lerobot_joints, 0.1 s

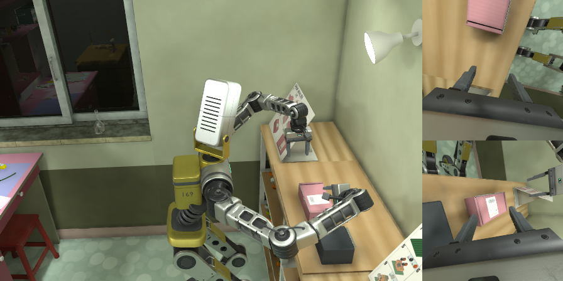R joints 92 54 -74 75 -39 96 -155, 461 -214 172, -21 79 -58, -1 59 81, 70. L joints 120 30 -94 93 -65 98 -28, 429 108 180, 5 0 -100, -100 4 -5, 70. Torso joints 314. Base. Camera -17 -1353 1121, 4 86 -50, 100 -7 -4
{"right_j1.pos": 91.8, "right_j2.pos": 54.5, "right_j3.pos": -74.0, "right_j4.pos": 74.8, "right_j5.pos": -38.9, "right_j6.pos": 95.8, "right_j7.pos": -155.2, "right_grip.pos": 64, "left_j1.pos": 120.2, "left_j2.pos": 30.4, "left_j3.pos": -94.0, "left_j4.pos": 93.5, "left_j5.pos": -65.4, "left_j6.pos": 98.2, "left_j7.pos": -28.2, "left_grip.pos": 64, "t1.pos": 314.5, "forward.pos": 0.0, "left.pos": 0.0, "turn_left.pos": 0.0}

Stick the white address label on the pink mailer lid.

{"right_j1.pos": 91.8, "right_j2.pos": 54.5, "right_j3.pos": -74.0, "right_j4.pos": 74.8, "right_j5.pos": -38.9, "right_j6.pos": 95.8, "right_j7.pos": -155.2, "right_grip.pos": 64, "left_j1.pos": 120.5, "left_j2.pos": 31.6, "left_j3.pos": -94.0, "left_j4.pos": 93.9, "left_j5.pos": -65.3, "left_j6.pos": 98.9, "left_j7.pos": -28.8, "left_grip.pos": 64, "t1.pos": 314.4, "forward.pos": 0.1, "left.pos": 0.0, "turn_left.pos": 0.0}
